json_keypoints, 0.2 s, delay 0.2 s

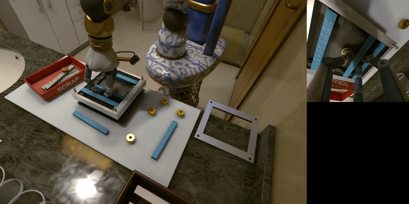R 519 60 76, 16 3 -99, 96 23 16, 23, tips 0 -23 147, 12 11 146, -15 11 145. Camera 722 414 481, -51 -39 -77, -65 76 4
{"arm": {"points": [499.9, 56.4, 194.2, 498.1, 54.9, 72.3, 539.2, 64.7, 79.1], "thumb": [0.0, -23.3, 146.9], "index": [12.5, 10.9, 146.1], "middle": [-14.7, 11.0, 145.3]}}

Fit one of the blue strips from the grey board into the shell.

{"arm": {"points": [499.2, 56.4, 205.7, 494.7, 54.2, 83.4, 540.9, 65.3, 91.0], "thumb": [0.0, -23.9, 146.4], "index": [18.1, 12.1, 146.0], "middle": [-17.7, 11.6, 145.2]}}
